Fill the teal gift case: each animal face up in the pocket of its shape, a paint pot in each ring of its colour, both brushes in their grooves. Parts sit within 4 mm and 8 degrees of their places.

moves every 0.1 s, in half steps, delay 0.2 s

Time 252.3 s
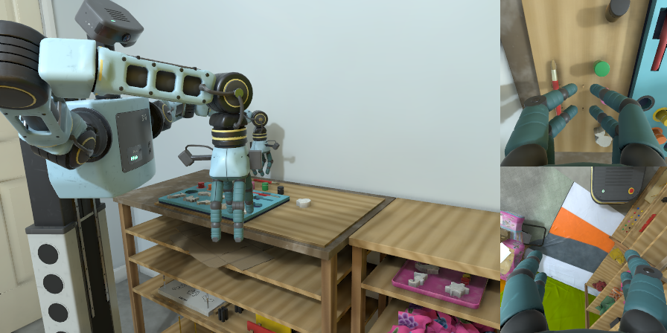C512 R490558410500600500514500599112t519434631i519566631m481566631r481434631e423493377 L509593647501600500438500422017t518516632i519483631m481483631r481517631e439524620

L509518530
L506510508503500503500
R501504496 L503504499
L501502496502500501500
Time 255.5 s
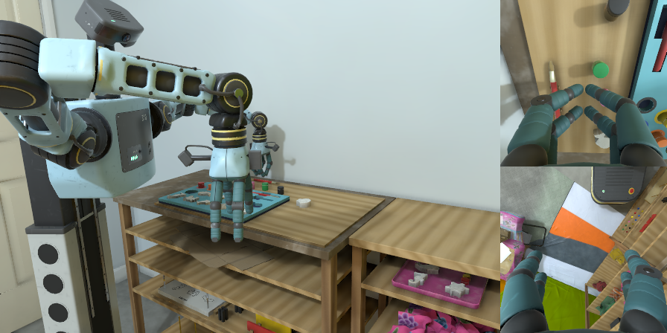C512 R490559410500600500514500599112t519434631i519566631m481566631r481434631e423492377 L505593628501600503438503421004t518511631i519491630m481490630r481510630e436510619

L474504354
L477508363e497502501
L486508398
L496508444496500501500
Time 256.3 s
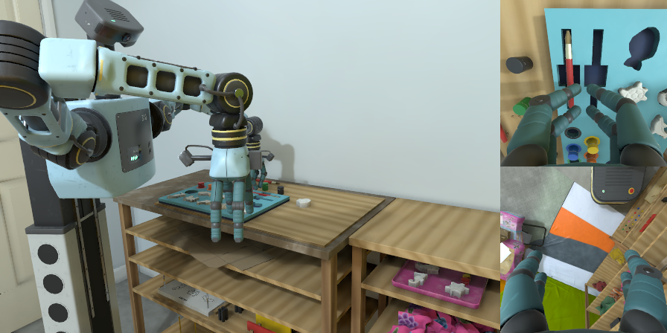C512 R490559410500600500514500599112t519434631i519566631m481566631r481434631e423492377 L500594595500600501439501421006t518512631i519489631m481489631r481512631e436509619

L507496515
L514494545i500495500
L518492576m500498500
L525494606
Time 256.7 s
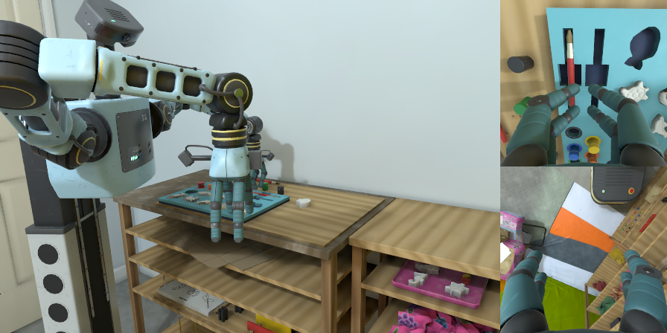C512 R490559410500600500514500599112t519434631i519566631m481566631r481434631e423492377 L500594598500600500439501421015t518516631i519485631m481485631r481515631e435508619

L527496624
L529500632
L530502635503502499500
L532504636
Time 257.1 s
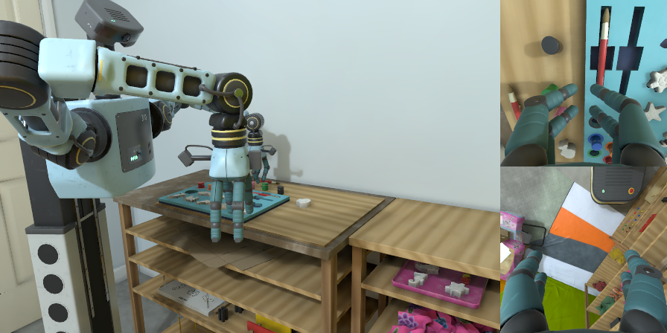C512 R490559410500600500514500599112t519434631i519566631m481566631r481434631e423492377 L504592618500600500439500421017t518517631i519484631m481484631r481516631e435509619

L532508634
L528514622
L520522602
L511524565
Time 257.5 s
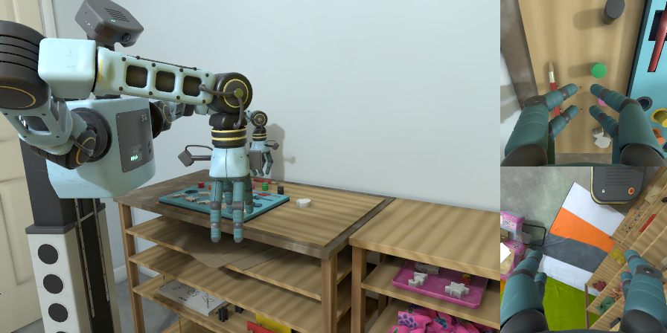C512 R490559410500600500514500599112t519434631i519566631m481566631r481434631e422493377 L509592643501600500438500422017t518517631i519484631m481484631r481516631e439524620

L506520532503500503500
L505510510
hold
hold
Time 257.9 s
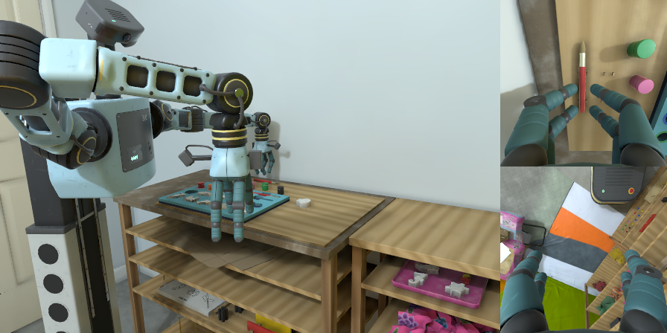C512 R490559410500600500514500599112t519434631i519566631m481566631r481434631e422493377 L510596655500600500438500422017t518517631i519484631m481484631r481516631e444535618

hold
L501516496
L501530496
L501542496
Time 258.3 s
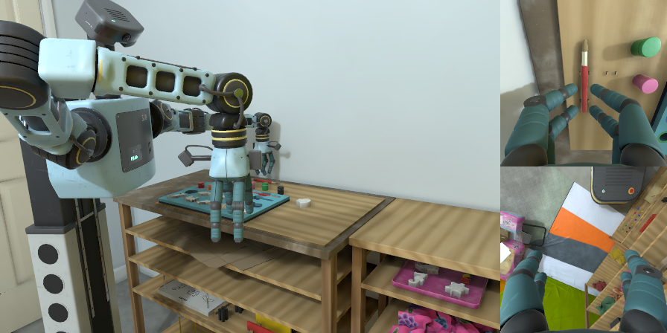C512 R490559410500600500514500599112t519434631i519566631m481566631r481434631e422493377 L510596656500600501438500422017t518517631i519484631m481484631r481516631e445536617

L501546496
L501538496
L499526496t500495500i500504500m500504500r500495500
L499516497
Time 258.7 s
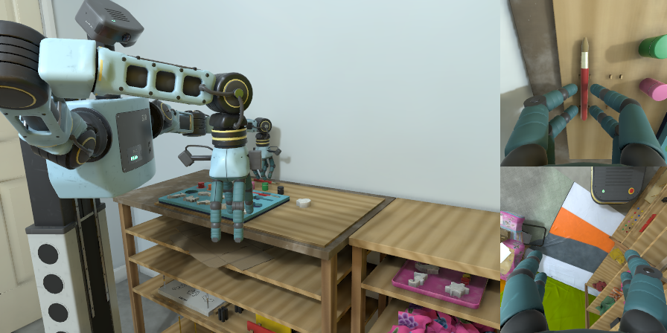C512 R490559410500600500514500599112t519434631i519566631m481566631r481434631e422493377 L511604655500600500438500422017t518517631i519484631m481484631r481516631e446539616

Li500504500m500504500
L501508498t500496499i500505499m500506498r500494498
Lt500494497i500508497m500509496r500491496
hold
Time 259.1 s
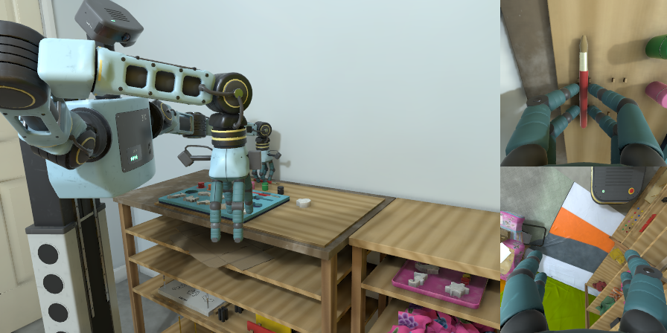C512 R490559410500600500514500599112t519434631i519566631m481566631r481434631e423492377 L510605655500600500438500422010t518513631i519487631m481487631r481513631e446539616

L503506499t500495498
hold
hold
L501494498
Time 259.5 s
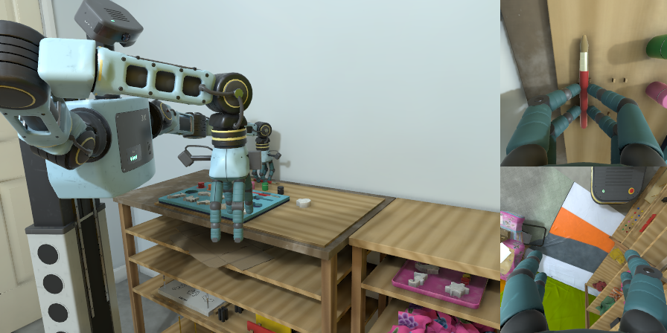C512 R490559410500600500514500599112t519434631i519566631m481566631r481434631e423492377 L510606655500600500438500422007t518512630i519488630m481489630r481512630e446540616

L501478496
L500452487
L496434473m500504499
L491440440501502498500t500503502i500496503m500495503r500504503
L486462404i500495503
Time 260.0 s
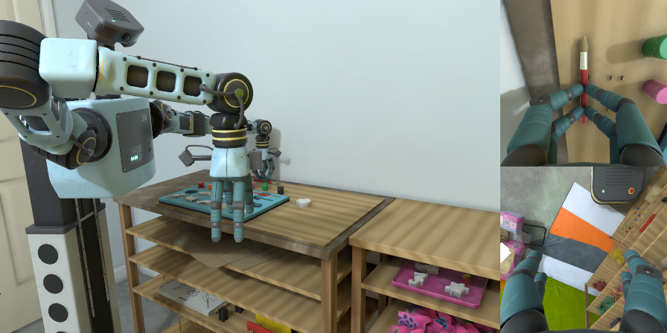C512 R490559410500600500514500599112t519434631i519566631m481566631r481434631e423493377 L510599654500600501438501422000t518508629i519493628m481493628r481507629e443534618

L480486373m500496502r500504502
L475498358497498503500
L472502353i500499500
L474504366
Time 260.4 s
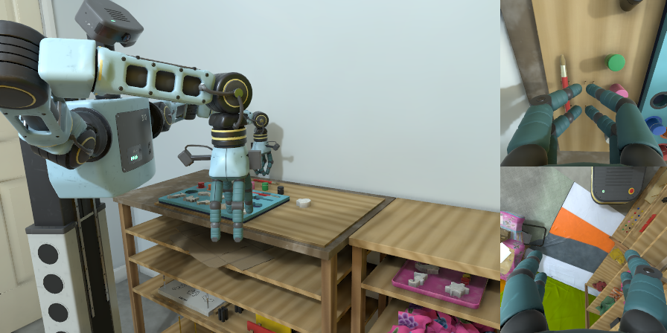C512 R490559410500600500514500599112t519434631i519566631m481566631r481434631e423492377 L508593637501600503437503423006t518511631i519489631m481489631r481511631e437512619

L483504414
hold
hold
hold
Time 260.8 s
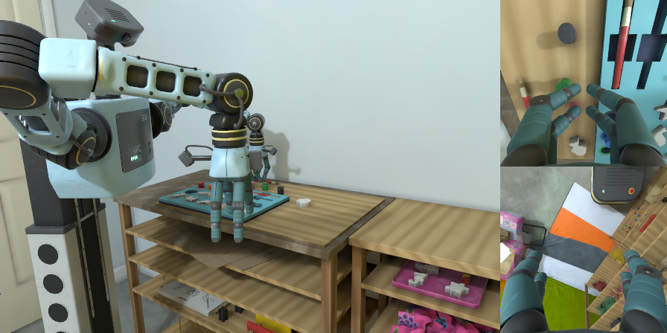C512 R490559410500600500514500599112t519434631i519566631m481566631r481434631e423492377 L503594617500600502438501422006t518511631i519489631m481489631r481511631e436505618

L505500504500500500500t500505500i500495500m500495500r500505500
L506498513
R501504496 L511496536
L515496560
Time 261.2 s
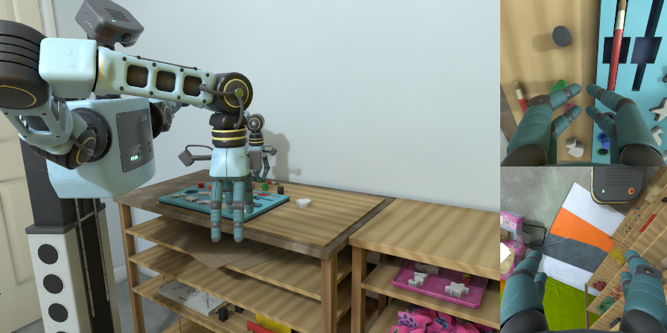C512 R490559410500600500514500599112t519434631i519566631m481566631r481434631e423492377 L503594618500600501438501422010t518514631i519487631m481487631r481513631e436506618

L520498585
L523500599
L527502606
L527506606
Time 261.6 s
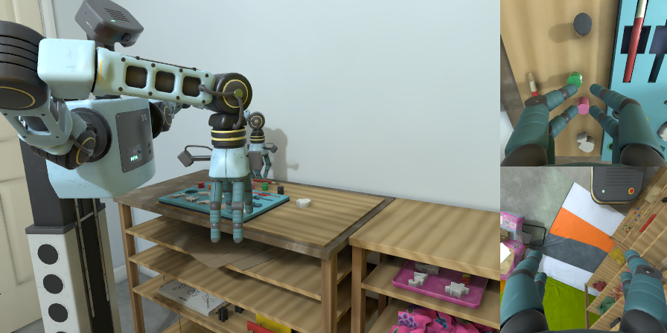C512 R490559410500600500514500599112t519434631i519566631m481566631r481434631e422493377 L506593630500600501438501422016t518516631i519484631m481484631r481516631e437511619

L521514598503498499500
L514524583502496501500
L509524554
L509520524
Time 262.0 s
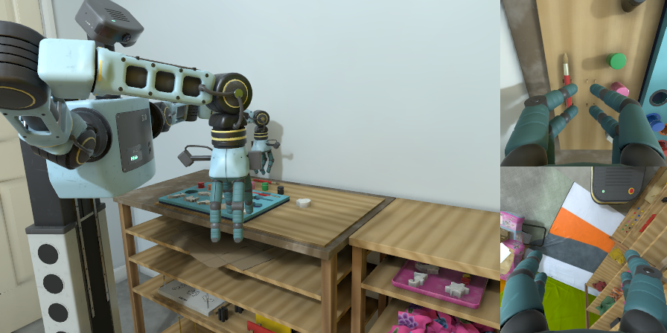C512 R490559410500600500514500599112t519434631i519566631m481566631r481434631e422493377 L509593650501600500438501422016t518516631i519484631m481484631r481516631e441531619

hold
hold
hold
hold
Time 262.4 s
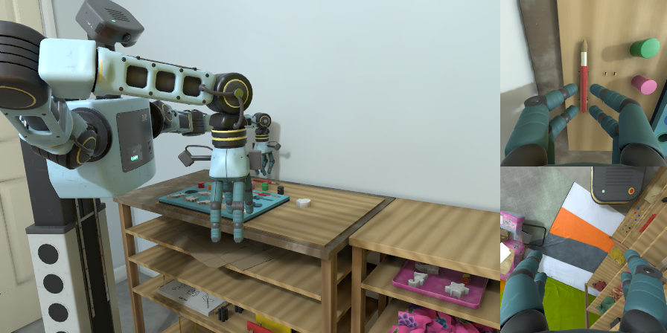C512 R490559410500600500514500599112t519434631i519566631m481566631r481434631e422493377 L510596655500600500439500421016t518516631i519484631m481484631r481516631e444537617

L503502499500500500500
hold
hold
hold
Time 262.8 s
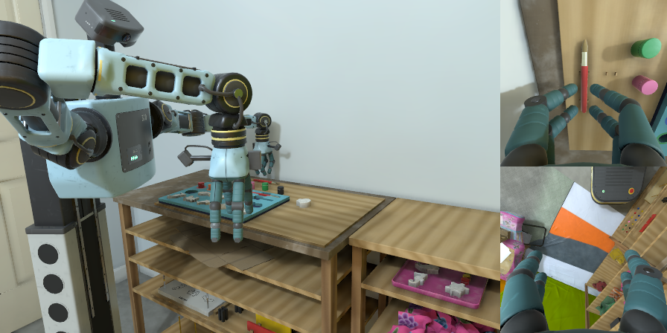C512 R490559410500600500514500599112t519434631i519566631m481566631r481434631e422493377 L510596655500600501439501421016t518516631i519484631m481484631r481516631e444537617

hold
hold
L499500496
hold
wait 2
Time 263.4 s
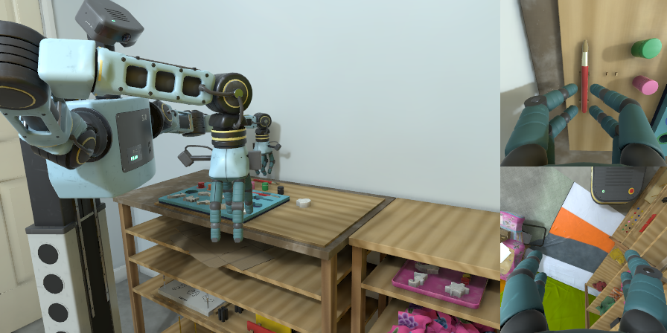C512 R490559410500600500514500599112t519434631i519566631m481566631r481434631e422493377 L510596655500600501439501421016t518516631i519484631m481484631r481516631e444537617

L499514497
L499530497
L499542497
L501546496
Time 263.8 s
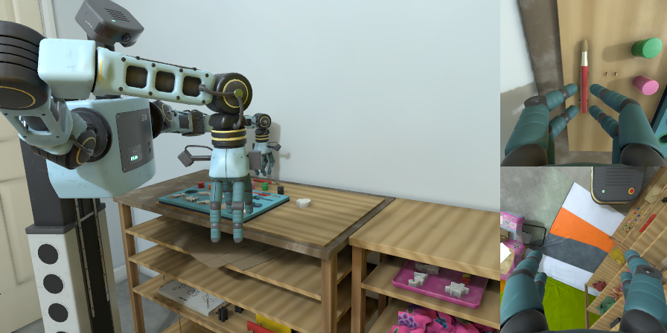C512 R490559410500600500514500599112t519434631i519566631m481566631r481434631e422493377 L510598655500600501439501421016t518516631i519484631m481484631r481516631e444538617

L501538496
L501526496t500495500i500505500m500505500r500495500
L501516496t500496498i500505498m500505498r500495498
Lt500496500i500504500m500504500r500496500
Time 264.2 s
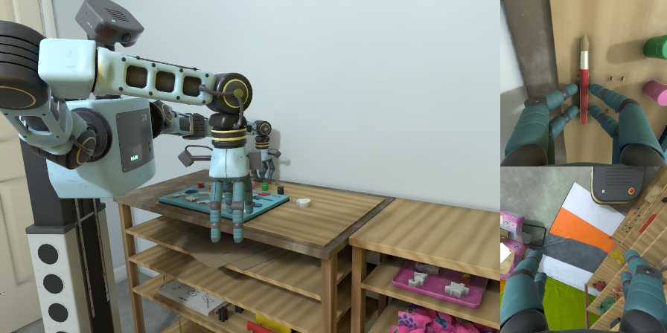C512 R490559410500600500514500599112t519434631i519566631m481566631r481434631e422493377 L510605655500600501439501421015t518516631i519484631m481484631r481516631e445541616

Lt500497499i500504499m500504499r500496499
Lt500494498i500507497m500508497r500493497
L501506498
Li500507497
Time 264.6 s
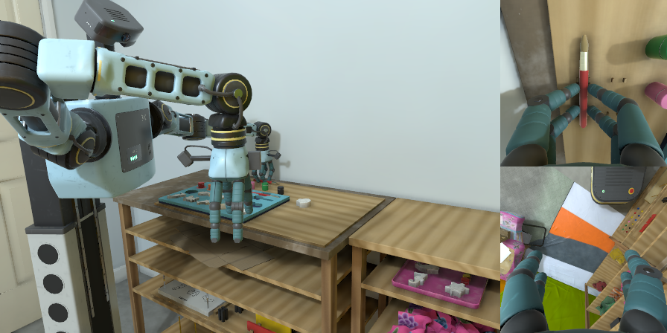C512 R490559410500600500514500599112t519434631i519566631m481566631r481434631e422493377 L510606655500600501439501421008t518512630i519488630m481488631r481512630e445541616

Lt500496499r500494498
L501502496
L501492496
L499478496
L498452487
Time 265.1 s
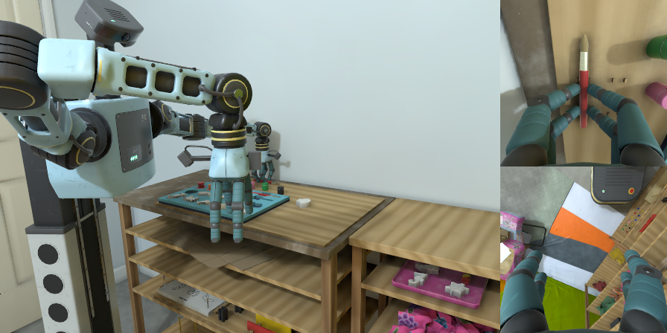C512 R490559410500600500514500599112t519434631i519566631m481566631r481434631e422493377 L510606655500600501439501421008t518512630i519488630m481488630r481512630e445541616

L495432473
Re497492503 L493438440e468380521
L488462405500502500500t500498499i500503499m500503499r500496499e476342509
L482488373t500503502i500495503m500495503r500504502e483352494
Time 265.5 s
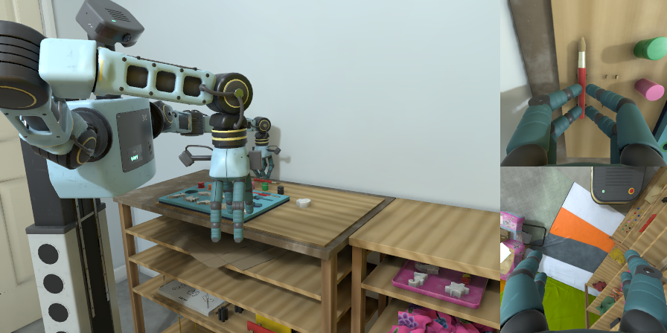C512 R490559410500600500514500599112t519434631i519566631m481566631r481434631e422493377 L509595651501600502439502421000t518509629i519493628m481493628r481508629e440529619

L471500361
L469504356
L470504354495498502500
L475502358
